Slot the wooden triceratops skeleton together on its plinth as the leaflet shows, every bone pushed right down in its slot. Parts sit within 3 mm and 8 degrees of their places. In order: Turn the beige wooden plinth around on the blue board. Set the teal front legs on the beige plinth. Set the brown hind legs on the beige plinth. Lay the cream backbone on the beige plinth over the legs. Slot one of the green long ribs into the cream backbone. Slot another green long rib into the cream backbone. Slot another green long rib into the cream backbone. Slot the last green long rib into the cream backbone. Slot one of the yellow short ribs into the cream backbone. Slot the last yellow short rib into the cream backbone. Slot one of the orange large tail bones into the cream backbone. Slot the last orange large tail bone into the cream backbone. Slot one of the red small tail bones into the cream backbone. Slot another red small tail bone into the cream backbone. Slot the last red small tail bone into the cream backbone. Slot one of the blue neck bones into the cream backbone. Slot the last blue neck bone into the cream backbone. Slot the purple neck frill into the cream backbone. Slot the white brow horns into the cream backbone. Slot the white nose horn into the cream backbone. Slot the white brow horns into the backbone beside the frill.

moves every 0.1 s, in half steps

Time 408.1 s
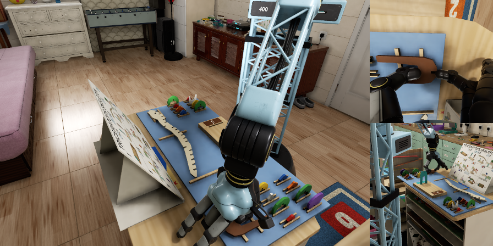C534 R524634333496600499410496456030t500466658i530617663m500519660r470616664e572493413

R501446506499498502500i500492506r500492505
R504430517497490505500t500514494i500492505m500476485r500492505
R505416529492482512500i500492505r500492505e545384501
R506418542490474515500i500493504r500492505
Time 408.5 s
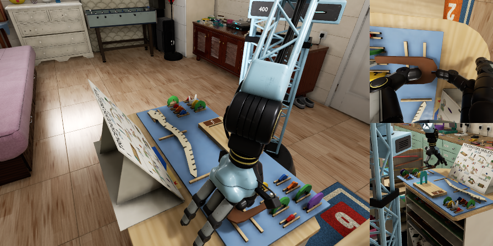C534 R524621336492600496414491451029t500467657i530607670m500519660r470606670e576476413

R506428549488472518500i500493504r500492505
R506440554488470518500i500494503m500475484r500493504
R506444561488470518500
R509446563487468516500i500496502
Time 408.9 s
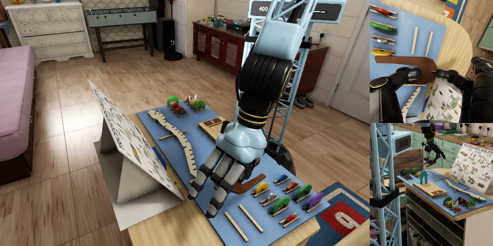C534 R525608347481597484428475435029t500467657i530600674m500519660r470598675e581452418

R509450570486470515500
R506454575484470514500i500497501r500499500
R507456578484470514500
R507460581482470512500
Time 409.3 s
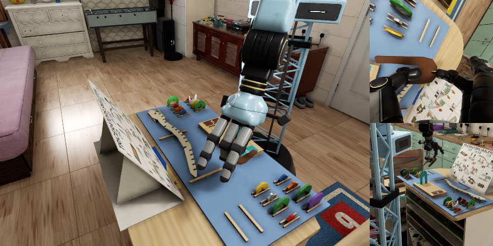C534 R526598361476592469446461425029t500467657i530596676m500519660r470596676e574433429

R508464584482470510500t500513495i500499500r500498500
R506468587480468509500
R506470587480468509500
R507476588480468506500
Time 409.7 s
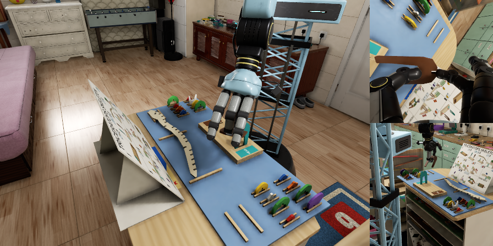C534 R528591378478585452467447422029t500467657i530595676m500519661r470594676e557422443

R506480587478470505500
R504486589477470502500
R504490589477468502500
R503494588477468502500
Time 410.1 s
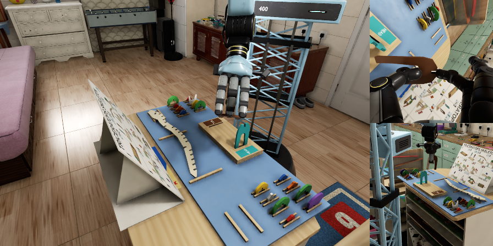C534 R531587395487576436486435426029t500467657i530595676m500519661r470594676e539421458

R501498587477468499500
R502502585477468499500
R502506582478468498500
R502512578476468496500
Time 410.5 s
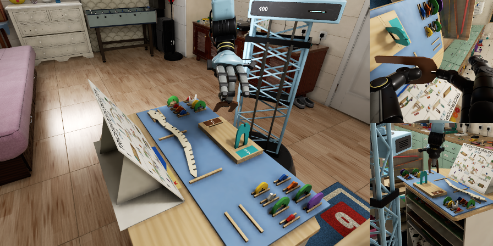C534 R532586411501565424503424435029t500467657i530595676m500519660r470594676e521426472

R500516574477468495500
R498522570477468495500e421566563
R497524563478468493500
R498530558478468493500m500475482
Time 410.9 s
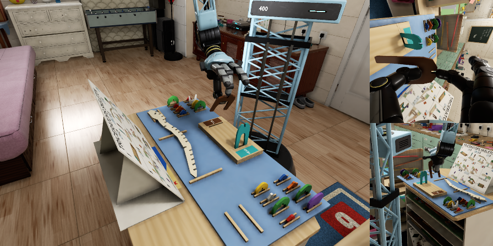C534 R534589425520552417513414450029t500467657i530595676m500519660r470594676e506438485

R497534553479468491500
R496542550480470490500
R497552541482474491500
R497560531488480492500
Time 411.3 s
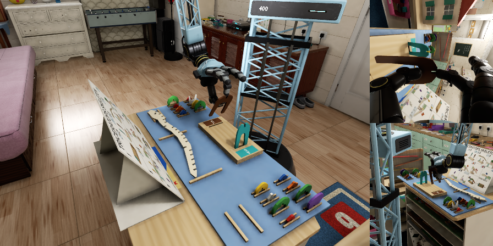C534 R534595434539538416517408466029t500467657i530595676m500519660r470594676e496454492

R498558518
R500544507498496499500
R502524501
hold
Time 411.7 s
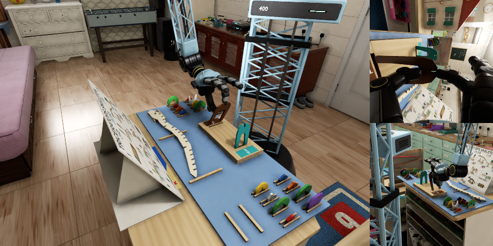C534 R534604437544535417517406470029t500467657i530595676m500519660r470594676e493465493

hold
hold
R501506503498500499500
R501512506495500497500
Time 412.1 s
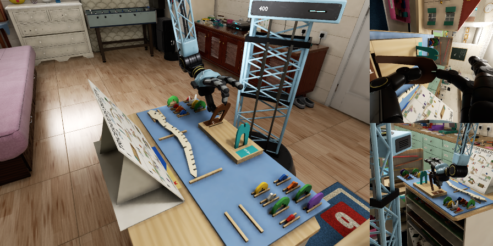C534 R534604437544535417517406470029t500467657i530595676m500519660r470594676e492465493

R500514507
R498510503
R498508499
R500506496
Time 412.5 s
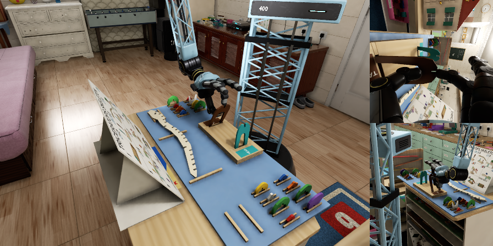C534 R534607437545532417515405471029t500467657i530595676m500519660r470594676e491469494

R502502497498500499500
R503502499497500498500
R499500502493500496500
R496498507487500494500
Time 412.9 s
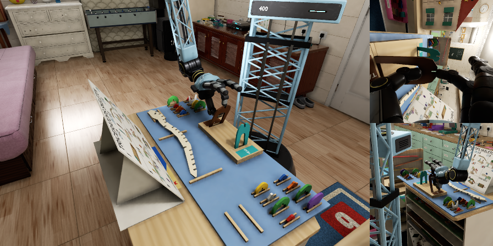C534 R535607437545530416514405473029t500467657i530595676m500519660r470594676e491471494

R491498513482500491500
R492498516479500489500
R491498518477500488500
R491500518477500488500
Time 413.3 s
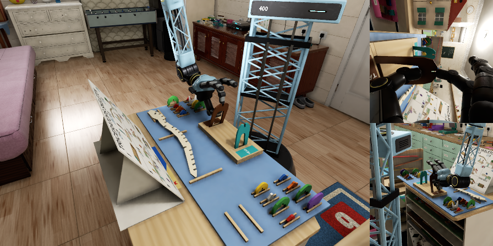C534 R533606440546516413508401486029t500467657i530595676m500519661r470594676e487480501

R491500518479500489500t500512497m500474481
R492500516479500489500
R490502515479500489500
R492504516479500489500
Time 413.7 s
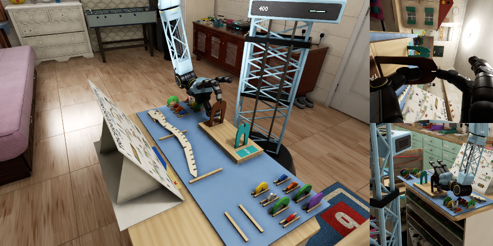C534 R531606444547500412500400500029t500467657i530595676m500519661r470594676e485491507

R493504515485500493500
R495504508
R498502503
hold
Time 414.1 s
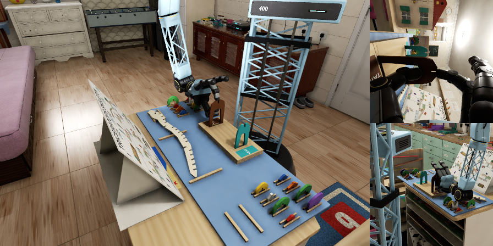C534 R530606446547494412497400506029t500467657i530595676m500519660r470594676e484496510

hold
hold
R500506500
R502510501
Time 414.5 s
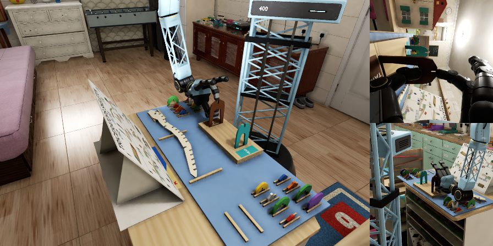C534 R530607446547493412497400506029t500466657i530595676m500519660r470594676e484496510

R502512501
R500508500t500510498m500480486
Rt500503499m500492496
Rt500500501m500500501
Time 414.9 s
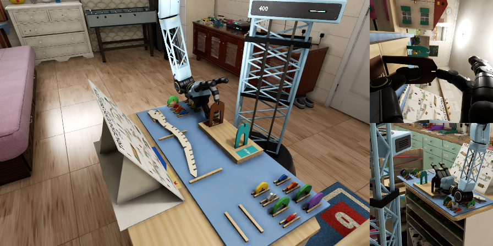C534 R530608446547493412497400506030t500466658i530595676m500519661r470594676e484498510

Rt500499500m500501500
Rt500499501
Rt500499502m500501499
Rt500496507i500504498m500504500r500504498
